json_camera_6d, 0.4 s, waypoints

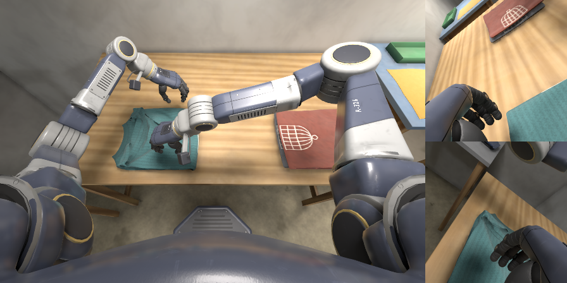R -148 29 569, -5 46 89, -99 -12 1, 40, tips 15 19 124, 21 74 125, 4 75 126, -13 75 121, -27 76 110. L -149 -170 675, 2 47 88, -99 15 -6, 40, tips 15 -20 124, 21 -74 125, 5 -74 125, -13 -74 122, -27 -77 109. Base. Head 0 62. Camera 1434, 0 -47 -88
{"right": {"position": [-0.148, 0.029, 0.569], "rotation": [-0.114, 0.881, -0.459, -0.992, -0.124, 0.008], "gripper": 0.040, "thumb": [0.015, 0.019, 0.124], "index": [0.021, 0.074, 0.125], "middle": [0.004, 0.075, 0.126], "ring": [-0.013, 0.075, 0.121], "little": [-0.027, 0.076, 0.110]}, "left": {"position": [-0.149, -0.170, 0.675], "rotation": [0.156, 0.872, -0.464, -0.988, 0.146, -0.057], "gripper": 0.040, "thumb": [0.015, -0.020, 0.124], "index": [0.021, -0.074, 0.125], "middle": [0.005, -0.074, 0.125], "ring": [-0.013, -0.074, 0.122], "little": [-0.027, -0.077, 0.109]}, "base": [0.000, 0.000, 0.000], "head": [-0.001, 1.080]}

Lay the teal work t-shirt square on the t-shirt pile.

{"right": {"position": [-0.054, 0.044, 0.595], "rotation": [-0.078, 0.883, -0.464, -0.992, -0.115, -0.052], "gripper": 0.040, "thumb": [0.015, 0.020, 0.124], "index": [0.021, 0.074, 0.125], "middle": [0.004, 0.075, 0.126], "ring": [-0.013, 0.075, 0.121], "little": [-0.027, 0.076, 0.110]}, "left": {"position": [-0.054, -0.154, 0.700], "rotation": [0.071, 0.882, -0.466, -0.992, 0.013, -0.125], "gripper": 0.040, "thumb": [0.015, -0.020, 0.124], "index": [0.021, -0.074, 0.125], "middle": [0.005, -0.074, 0.125], "ring": [-0.013, -0.074, 0.121], "little": [-0.028, -0.077, 0.110]}, "base": [0.000, 0.000, 0.000], "head": [-0.001, 1.079]}
